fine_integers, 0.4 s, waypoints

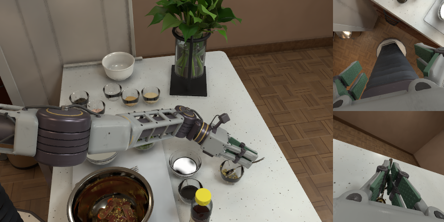R 619 -839 81, 26 -89 -38, -87 -39 31, 6. L 348 -49 347, 0 0 -100, 0 -100 0, 112. Camera -20 -975 851, 60 41 -69, 56 -83 0
61889,-83862,8136,18660,-9513,9636,598,34849,-4935,34689,-31396,-3,30,11198

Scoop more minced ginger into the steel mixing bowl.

62265,-84133,8130,21165,-10011,9827,0,34896,-4921,34678,-31407,-7,15,11200
